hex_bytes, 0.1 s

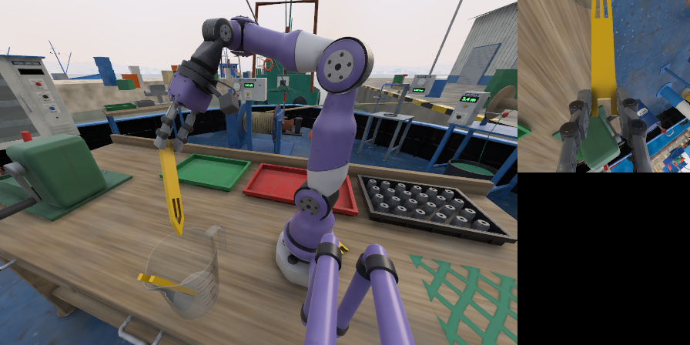R -169 115 318, -48 84 -26, -39 -47 -79, 25. Camera 432, 0 50 87, 100 0 0

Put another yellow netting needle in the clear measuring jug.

8048088067FE8087F5FFF
